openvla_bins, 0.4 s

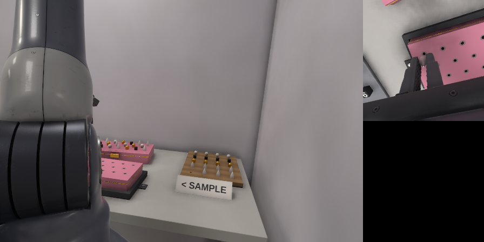R -349 79 653, -7 98 20, 98 10 -15, 11. Base. Camera 1174, 6 -98 -19

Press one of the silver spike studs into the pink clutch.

127 146 131 128 128 128 0 128 128 128
